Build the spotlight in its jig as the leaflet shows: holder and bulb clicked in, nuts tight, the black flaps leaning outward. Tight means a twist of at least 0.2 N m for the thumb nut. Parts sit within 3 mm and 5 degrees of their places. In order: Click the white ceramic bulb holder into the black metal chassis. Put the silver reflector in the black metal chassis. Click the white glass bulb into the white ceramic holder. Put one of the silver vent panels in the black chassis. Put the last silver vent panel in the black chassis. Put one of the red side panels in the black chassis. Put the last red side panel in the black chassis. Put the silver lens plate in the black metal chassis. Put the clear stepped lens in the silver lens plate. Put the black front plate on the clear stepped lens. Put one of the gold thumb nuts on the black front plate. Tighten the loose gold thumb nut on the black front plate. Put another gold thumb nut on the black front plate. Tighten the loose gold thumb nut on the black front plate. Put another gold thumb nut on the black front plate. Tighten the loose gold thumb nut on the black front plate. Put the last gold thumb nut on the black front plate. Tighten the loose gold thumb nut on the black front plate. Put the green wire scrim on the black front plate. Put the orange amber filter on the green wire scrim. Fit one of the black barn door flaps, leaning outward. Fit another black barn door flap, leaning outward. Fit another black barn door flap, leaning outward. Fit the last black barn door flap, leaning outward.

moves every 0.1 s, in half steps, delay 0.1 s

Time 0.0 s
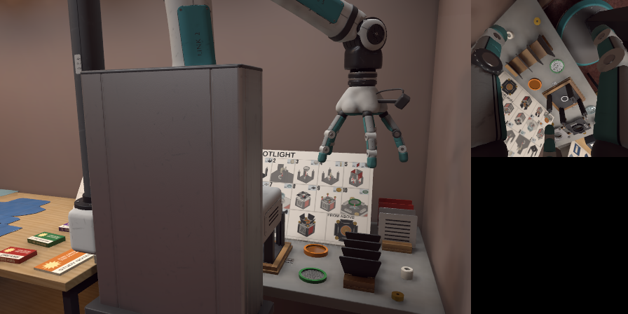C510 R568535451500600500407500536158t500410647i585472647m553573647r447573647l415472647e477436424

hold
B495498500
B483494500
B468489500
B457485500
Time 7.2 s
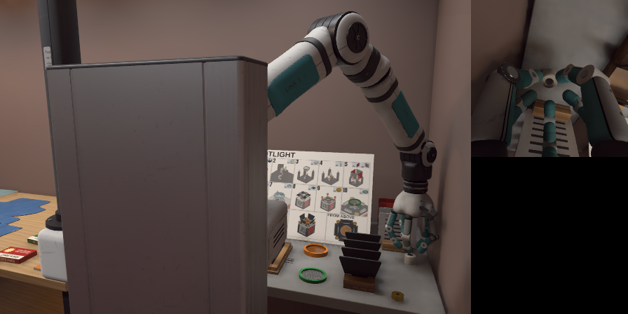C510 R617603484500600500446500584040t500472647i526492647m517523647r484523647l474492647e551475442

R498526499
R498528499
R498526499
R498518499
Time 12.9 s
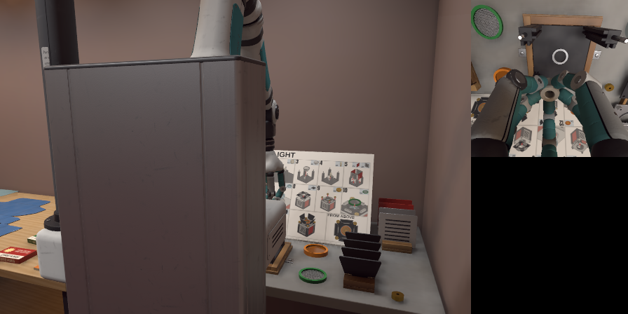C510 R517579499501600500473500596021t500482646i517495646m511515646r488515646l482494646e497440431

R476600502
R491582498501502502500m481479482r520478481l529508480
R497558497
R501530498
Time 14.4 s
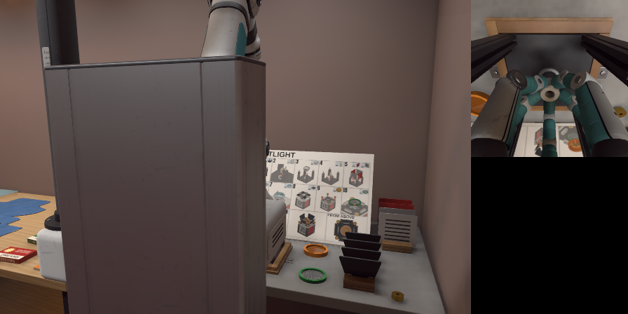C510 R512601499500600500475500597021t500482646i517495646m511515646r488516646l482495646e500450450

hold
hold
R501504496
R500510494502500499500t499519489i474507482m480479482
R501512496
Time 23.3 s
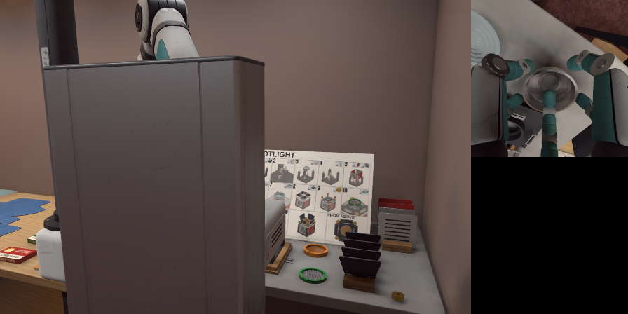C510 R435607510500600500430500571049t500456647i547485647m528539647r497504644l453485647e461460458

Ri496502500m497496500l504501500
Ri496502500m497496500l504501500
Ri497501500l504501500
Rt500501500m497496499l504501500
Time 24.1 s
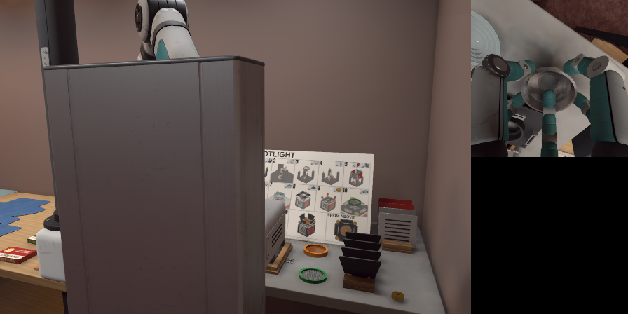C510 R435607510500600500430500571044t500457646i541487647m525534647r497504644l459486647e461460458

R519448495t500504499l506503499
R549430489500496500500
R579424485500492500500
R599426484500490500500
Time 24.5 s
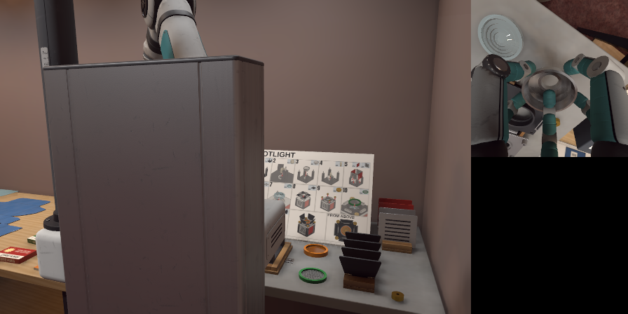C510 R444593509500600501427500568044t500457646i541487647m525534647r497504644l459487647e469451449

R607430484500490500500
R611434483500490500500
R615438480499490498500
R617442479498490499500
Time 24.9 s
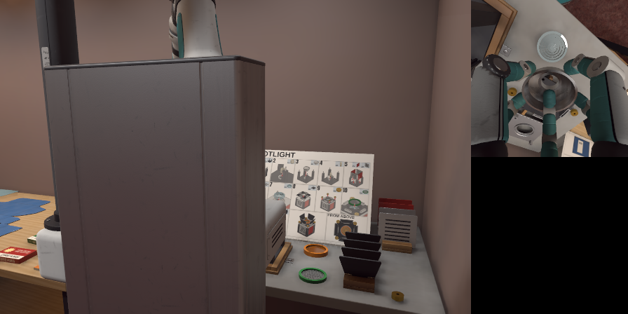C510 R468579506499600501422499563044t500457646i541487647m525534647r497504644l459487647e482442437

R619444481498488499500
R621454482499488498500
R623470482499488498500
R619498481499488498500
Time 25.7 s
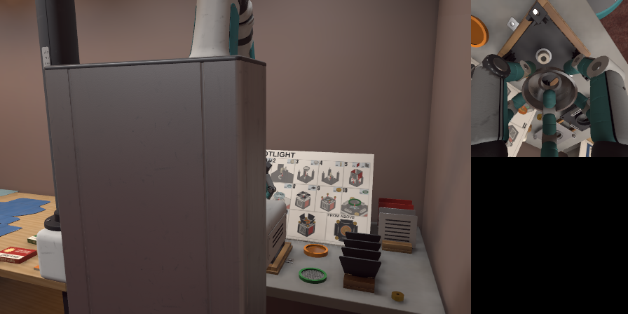C510 R511581499499600500414499551044t500457646i541487647m525534647r497504644l459487647e496442434

R512562497
R503532497501498498500
R501510498
hold
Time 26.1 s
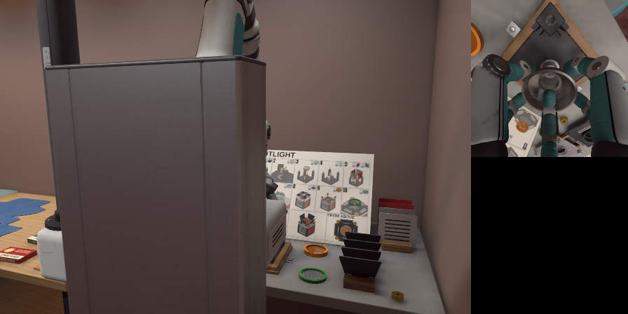C510 R512590499500600500413500550044t500457646i541487647m525534647r497504644l459487647e498445441

R499500498
hold
hold
R501506496504500499500
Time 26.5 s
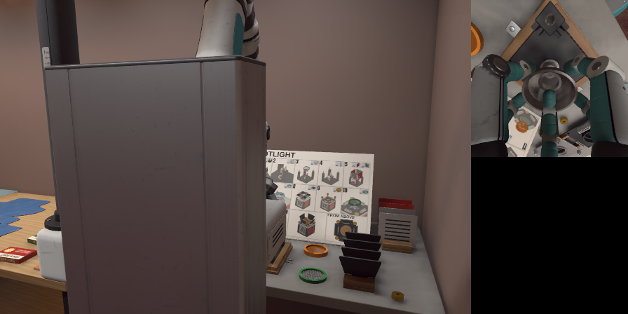C510 R512590499500600500413500550044t500457646i541487647m525534647r497504644l459487647e498445441

R501514496508500500500
R501520496
R501522498
R501522498502500499500
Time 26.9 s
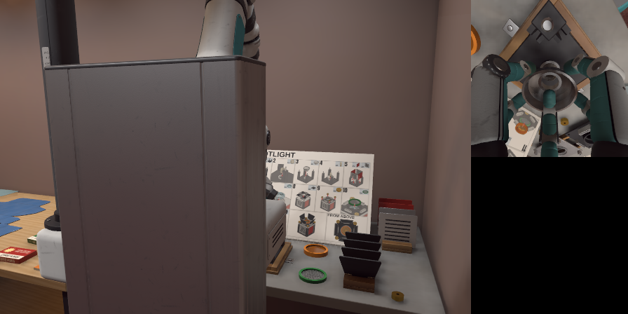C510 R512594499500600504414498550044t500457646i541487647m525534647r497504644l459487647e499446443

R501520498
R501520496
R501518498
R501514498
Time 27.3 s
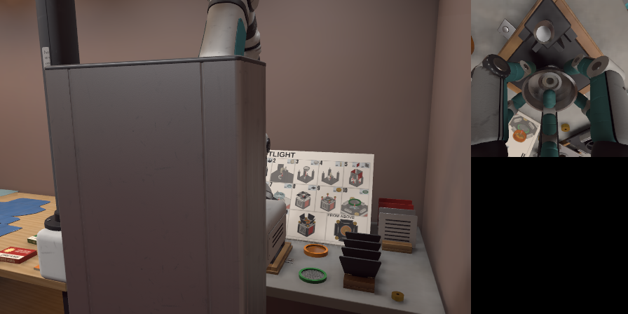C510 R512598499500600504414498550044t500457646i541487647m525534647r497504644l459487647e499447446

R501508498
R501502498
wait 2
Rt500492500i505498500m503504500l495498500
hold
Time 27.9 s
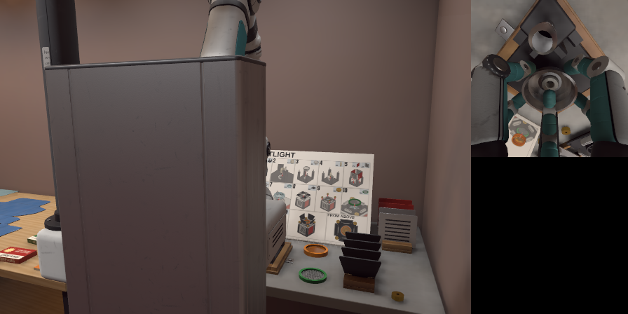C510 R512600499500600504414498550044t500457646i542487647m525534647r497504644l459487647e500449448

Rt500492500i505498500m503505500l495498500
Rt500495500i504499500m503504500l495499500
Rt500498500m503504500l496499499
Rt500500501m502503500
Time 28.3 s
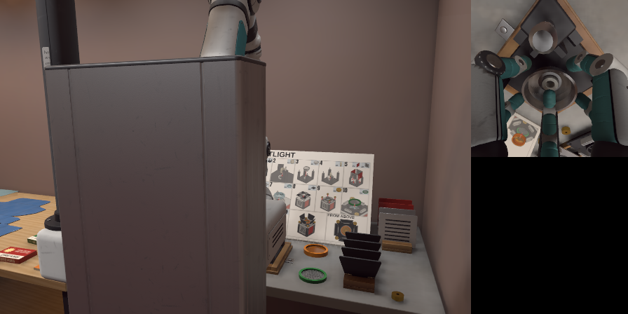C510 R512600499500600504414498550054t500448646i547485647m529539647r497504644l453485647e500449448

Rt500501500
Rt500501500m500501500
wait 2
R501480498
R501458498
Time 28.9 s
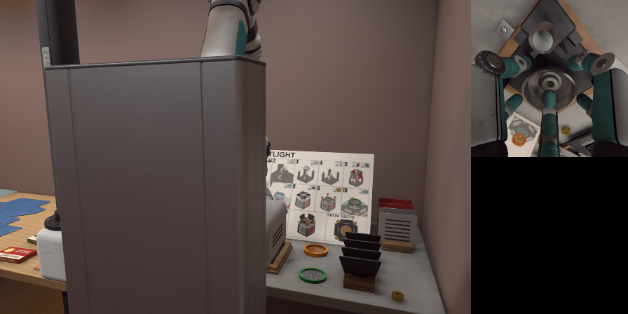C510 R512600499500600504414498550055t500449646i548484647m530541647r497504644l451485647e500449448

R501438498
R499432496
R499440498
R501454498
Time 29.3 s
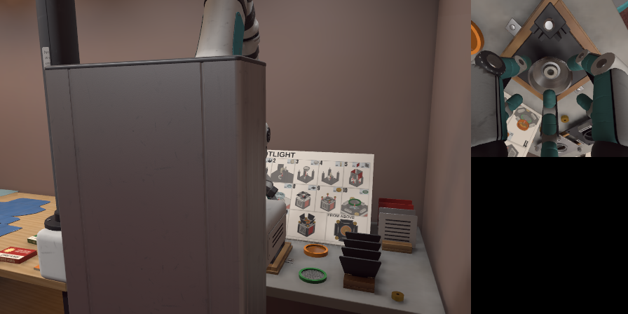C510 R512587499501600505414498550055t500449646i548484647m530541647r497504644l451485647e497442436

R501474498
R501490498
hold
hold
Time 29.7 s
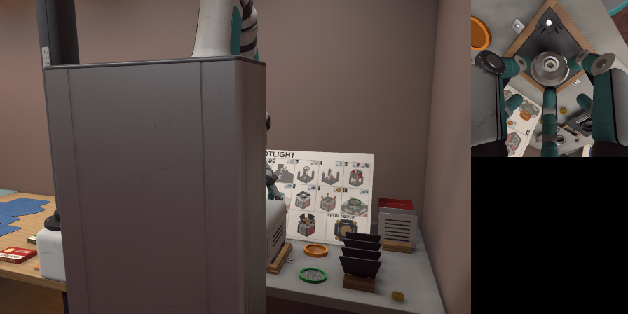C510 R512583499500600504414498550055t500449646i548484647m530541647r497504644l451485647e496441433

R499474502t500502500i498500500m499498500r492511502l502500500
R491446513500504500500t500505500i495501500m497496500r488516502l505501500
R472436536500510500500t500508500i492503500m495493500l508502500
R454444560498514501500t500510500i490504500m494491500l510503500
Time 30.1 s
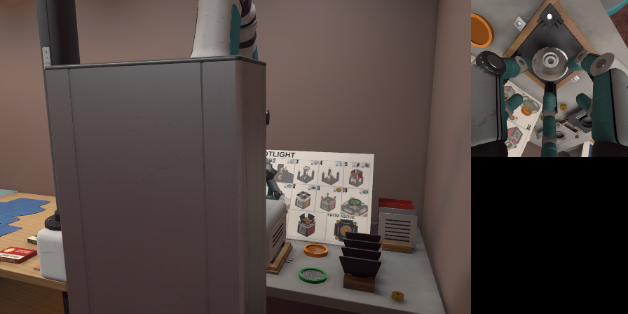C510 R511576501501600504415498552060t500452647i545485647m528539647r489514645l454485647e494440429

R439466582498520501500t500511500i489504500m493491500l511504500
R429488598498524501500t500511500i489504500m493490500r499502501l511504500
R429504606499524502500t500511500i489503500m493490500l511504500
R434512609501524502500t500511500i489503500m493490500l511503500
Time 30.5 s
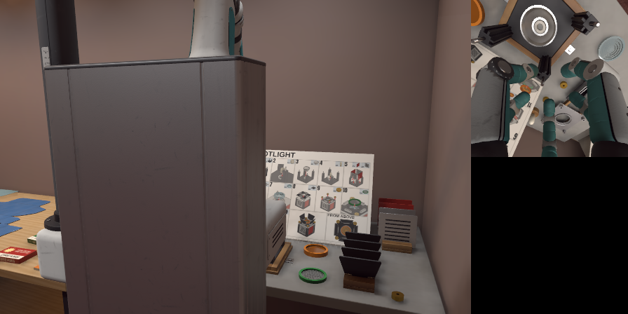C510 R499570517501600503422499563049t500464647i535489647m522530647r485520646l465489647e491442437

R443516612501526502500t500506498i491503497m494492497r506493496l509503497
R454516616501526502500t500501500i499500500m499499500r501500500l501500500
R468516620501526502500t500501500i499500500m499499500r499501500l501500500
R481518623501528502500t500505498i493502497m495494497r503495497l507502497
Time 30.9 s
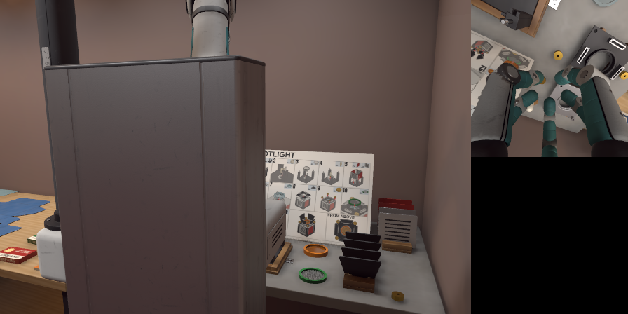C510 R487573541501600501435500576032t500473646i524492645m515520646r488517645l475492645e487453456

R497518621501528502500t500515493i479507489m487482489r512483489l521507489
R508518616501524502500t500501501i500500501m500501501r498502501l500500501
R521522602502522501500t500501500i498501500m499498499r501499500l502501500
R530530589502520501500t500493504i511497506m507509506r492511506l490497506
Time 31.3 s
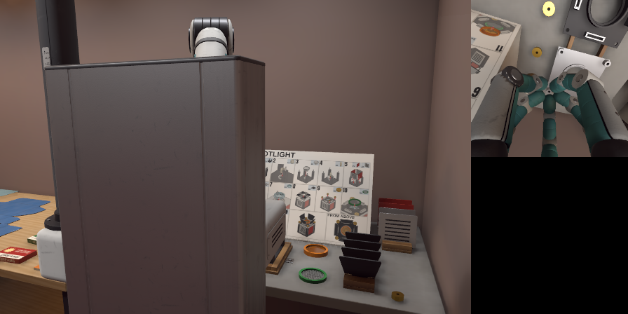C510 R484577568501600500451501587012t500482642i513496641m508511641r493509641l486496641e487472475

R539536570502518501500
R553550542502512499500
R559554513502508499500
R554548494
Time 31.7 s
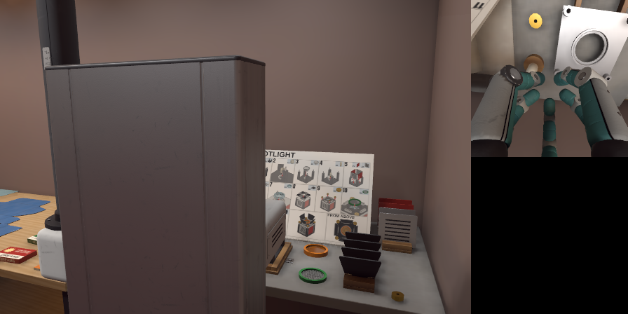C510 R492586583500600499463501593032t500476646i523493646m514519647r486519646l477493646e490492485

R538532488m500501500
R518514491
R505502495
R501498498
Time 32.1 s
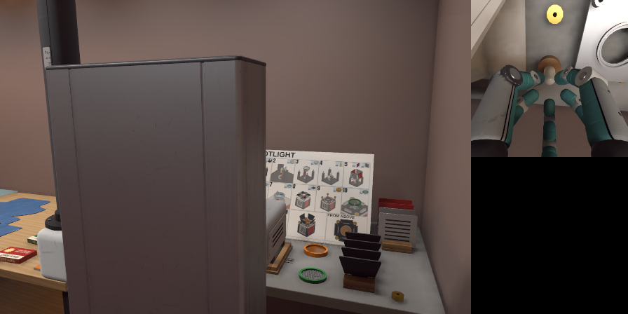C510 R500594582500600500464500593033t500475646i523493647m514520647r485520646l477493647e494495486

hold
R501498498
hold
R501500498
R501506496
R498514494
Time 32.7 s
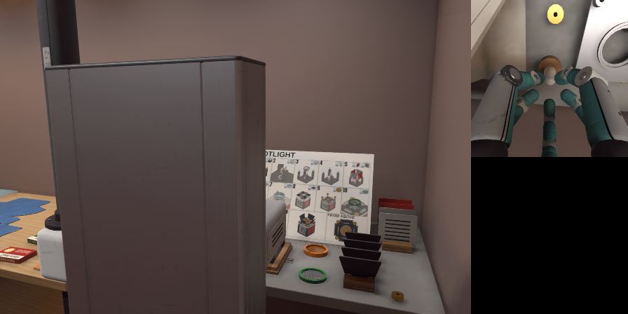C510 R500594582500600500464500593033t500475646i524493647m514520647r485520646l477493647e494495486

R499520496
R501524498
R501526498
R501524496
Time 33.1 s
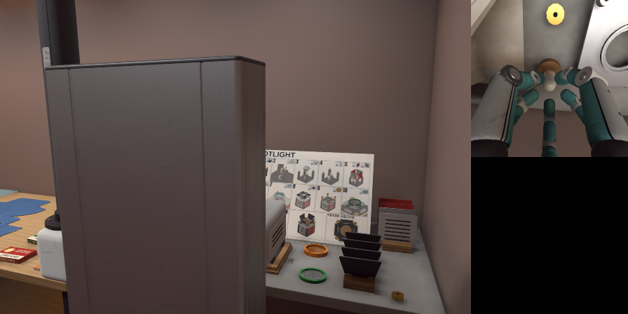C510 R500598582500600500464500593033t500475646i524493647m514520647r485520646l477493647e494497487

R501516498
R501510498
R501504498
hold
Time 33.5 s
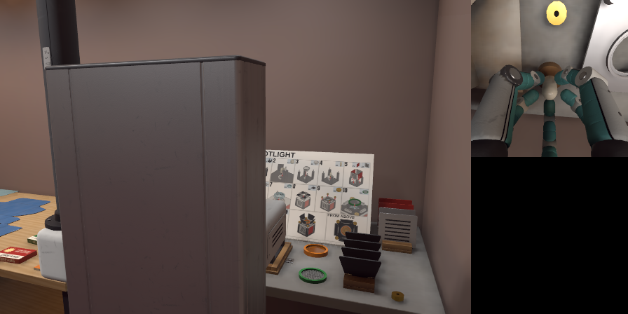C510 R500603582500600500464500593033t500475646i524493647m514520647r485520646l477493647e494500488

hold
Rt500502500i497501500m498497500r501498500l503501500
Rt500505500i495501500m497495500r503496500l505501500
hold
Rt500505500i495501500m497495500r503496500l505502500
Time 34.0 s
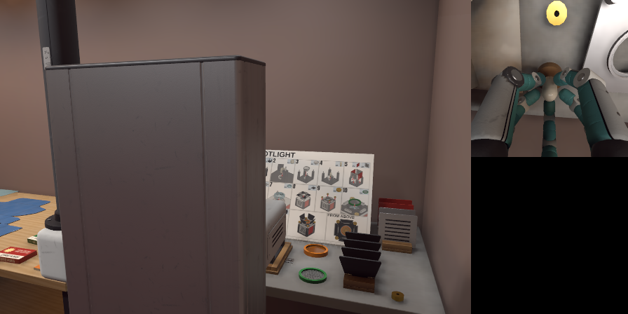C510 R500603582500600500464500593027t500479646i521493647m513517647r487518647l480493647e494500488

Rt500505500i495502500m496495500r503496500l505502500
Rt500505500i495502500m496495500r503496500l505502500
Rt500499500i495502500m499499499r503496500
Rt500503498i495501497m496495496r503497497l505502497
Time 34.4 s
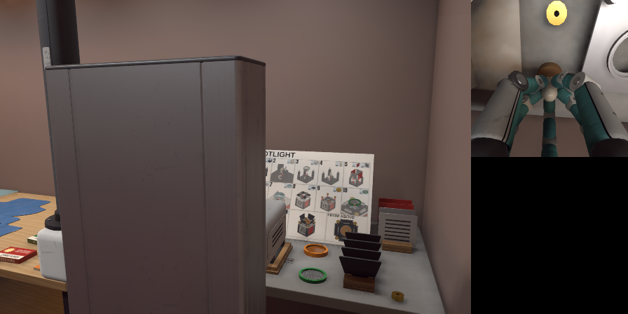C510 R500603582500600500464500593019t500483647i517495648m510514648r489514647l483495648e494500488

Rt500512494i484505490m489485490r509488491l516505490
Rt500519489i475508482m484477482r515480483l526508482
Rt500521487i472509479m482475479r517477481l529509479
hold
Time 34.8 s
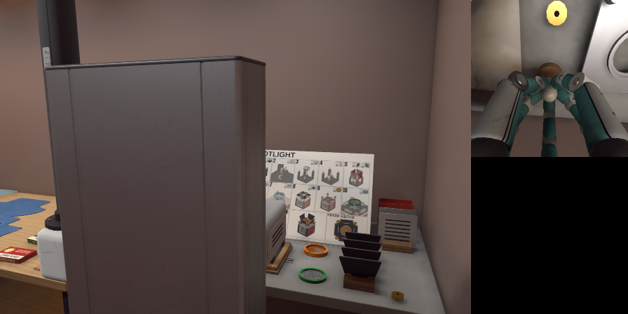C510 R500603582500600500464500593016t500484646i515495646m509513647r490513646l485495647e494500488

hold
R499480496m483475479
R497462497
R491448498
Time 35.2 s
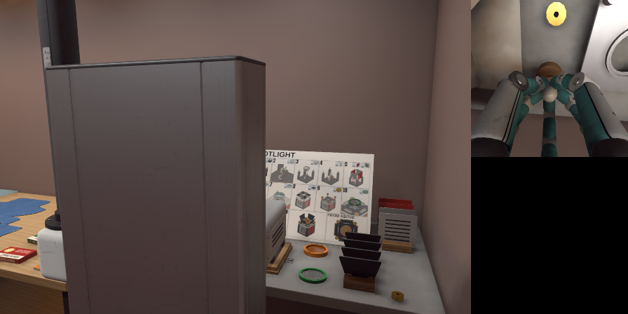C510 R500601582500600500464500593015t500484646i515495646m509513647r491513646l485495646e494499488

R480442495
R460432475
R443426451500502500500
R437434426
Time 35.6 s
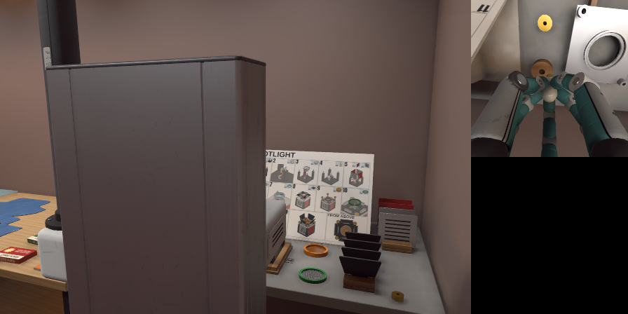C510 R494588579500600500464500593015t500484646i515495646m509513647r491513646l485495646e491490484

R436448407499504502500
R439464396
R444474391498504501500
R457478385
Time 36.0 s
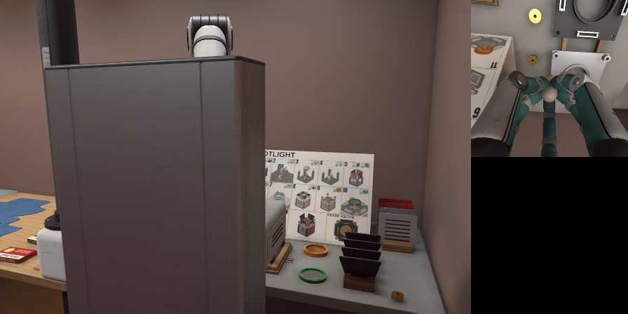C510 R480579559500600501467499594015t500484646i515495646m509513647r491513646l485495646e486468472

R477476382498504501500
R505476381498504501500
R531476382498504501500
R558476391498504501500
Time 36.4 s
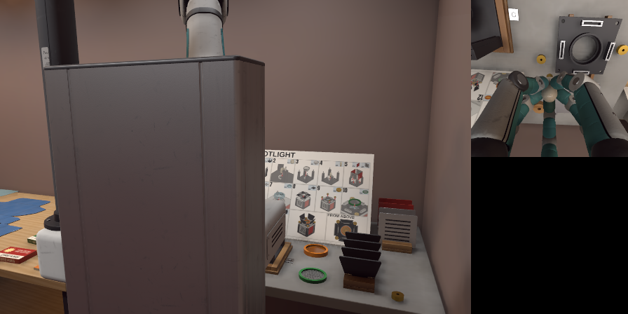C510 R477574534500600500469500595015t500484646i515495646m509513647r491513646l485495646e484452455

R578478403500504500500
R590484412500504500500
R594492419498504501500
R595510423498504501500
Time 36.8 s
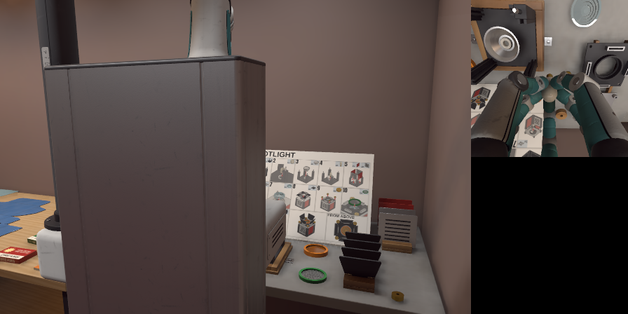C510 R493570514500600501472499596015t500484646i515495646m509513647r490512646l485495646e489442437

R591530428498504499500
R574556443
R551574459
R529572478
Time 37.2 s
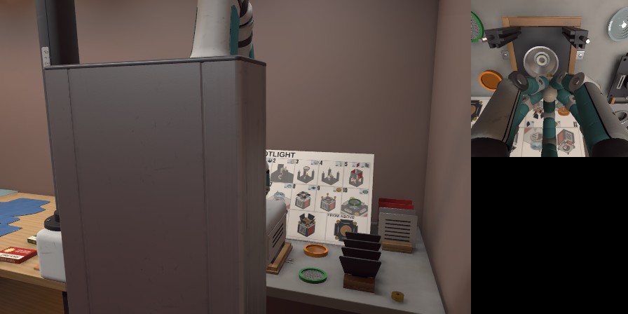C510 R511581500500600500474500597015t500484646i515495646m509513647r490512646l485495646e496442435

R512556491
R503530497
R501510498
Rm484475480r516479482l528510479
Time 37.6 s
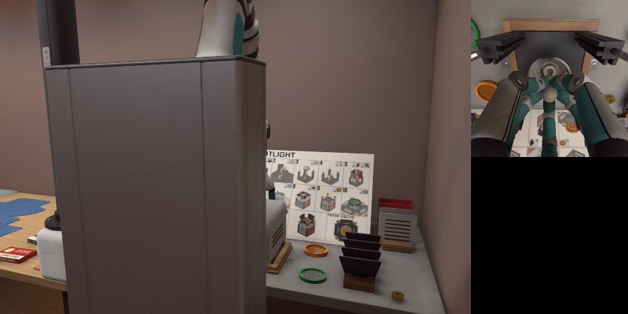C510 R512589499500600499474501597015t500484646i515495646m509513647r490512646l485495646e498444440

hold
hold
R499504496502500499500
R499510496
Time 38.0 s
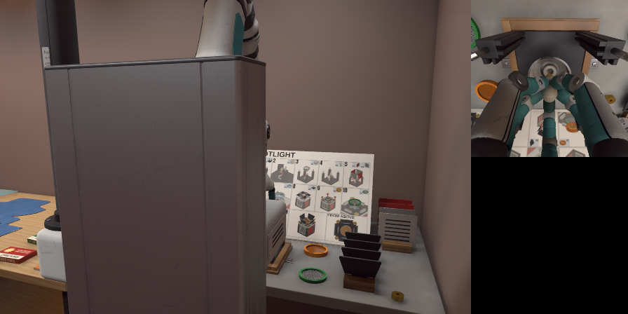C510 R512589499500600500474500597015t500484646i515495646m509513647r491513646l485495646e498444441

R499514496
R501514498
R501514496
R501514496
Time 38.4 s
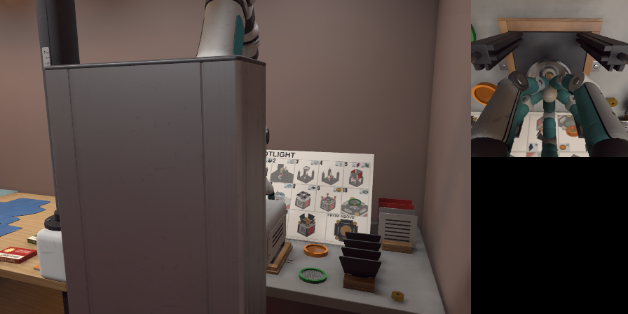C510 R512593499500600500474500597015t500484646i515495646m509513647r491513646l485495646e498446443

R501512498
R501512498
R501512498
R501512498
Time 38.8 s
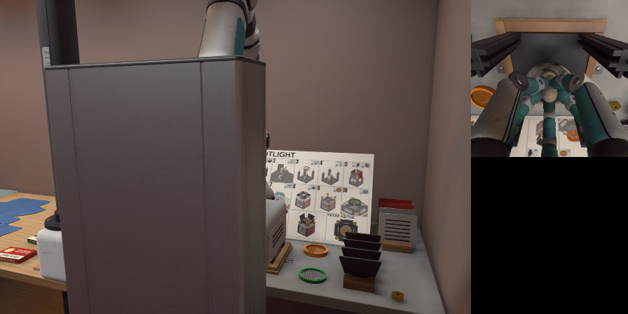C510 R512596499500600500474500597015t500484646i515495646m509513647r491513646l485495646e499447445

R501510498
R501512496
R499512498
hold
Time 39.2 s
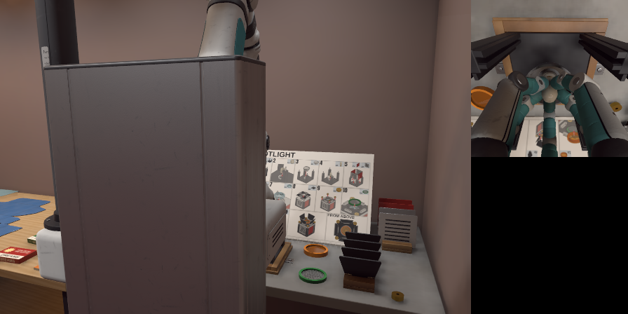C510 R512597499501600501474500597015t500484646i515495646m509513647r491513646l485495646e499447446

R501504496
R501498496
R501496498
R499492498
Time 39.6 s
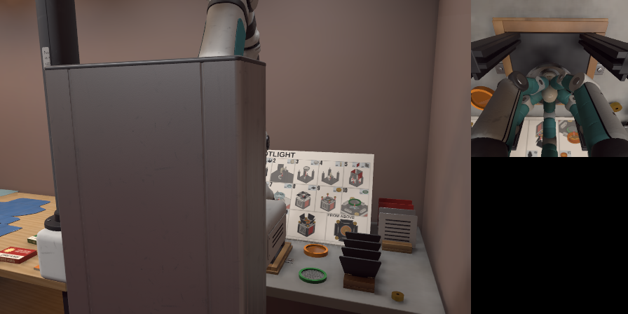C510 R512597499500600500474500597015t500484646i515495646m509513647r491513646l485495646e499447446

hold
R501492498
R501492498i472507480m485474479
hold
Rt500515491i478506486m488480485r512483487l522508485
Rt500505497i492502496m495493496r504494496l508503496
Rt500499500i500501500m500501500r500501500l499500500
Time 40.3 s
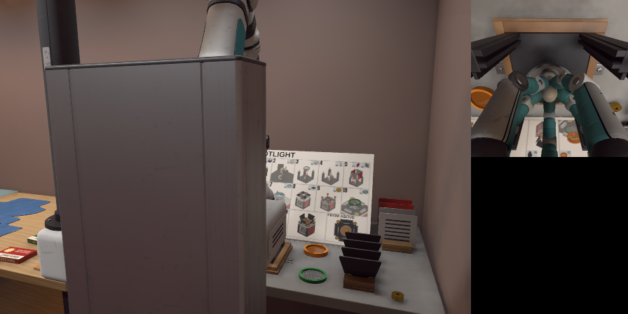C510 R512596499500600500474500597016t500484646i515495646m509513647r490513646l485495646e499447446

Ri501500500
Rm500500499r500500499l500500499
Rt500500499i500500499m500500499r500500499l500500499
Rt500498499i502499499m501502499r498502499l498499499
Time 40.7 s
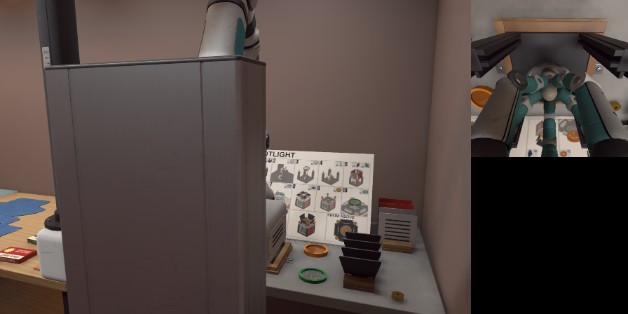C510 R512596499500600500474500597020t500482646i517494647m510515647r489515646l483495647e499447445

Rt500494500i506498499m504506500r496505500l494498500
Rt500494501m504505500
Rt500496500i504499500m503503500r498503501l496499500
Rt500499500
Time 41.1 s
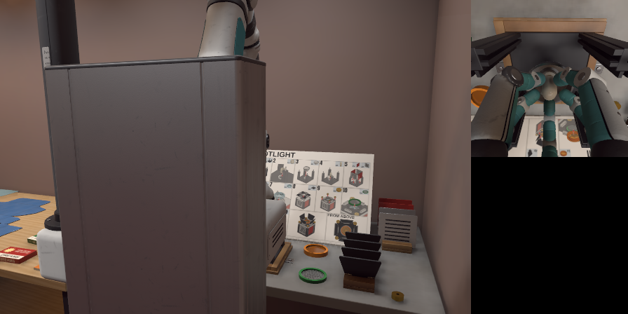C510 R512596499500600500474500597032t500476646i523493646m514519647r486519646l477493646e499447445

hold
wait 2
R501472496t500499500i501499500m501501500r499501500l499499500
R505444497
R519418493500504500500
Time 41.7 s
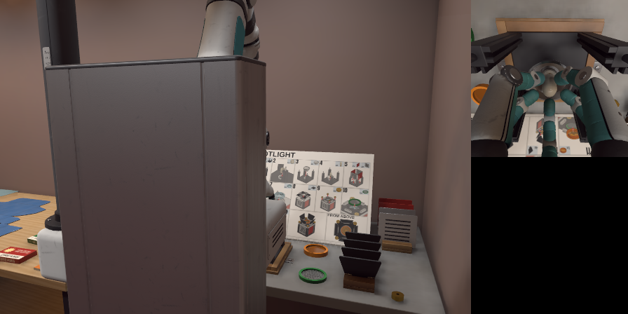C510 R512592499500600500474500597033t500475646i523492646m515520647r485520646l477492646e498446444

R534406489500506500500
R564412483500510500500
R589432478500514500500
R609460473498518501500
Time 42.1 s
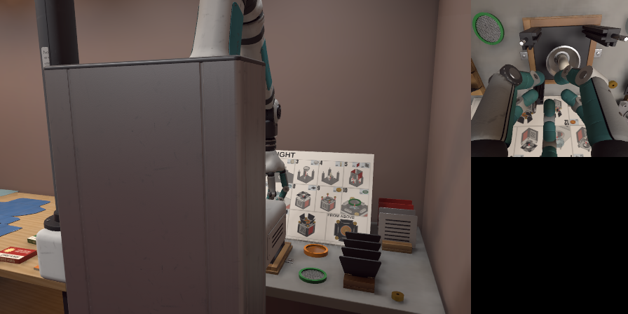C510 R525573496500600501481499598034t500475646i524492646m515520647r485520646l476492646e498439427

R620484470498520501500
R625500473500520500500
R625508479499520498500
R625512487499522498500
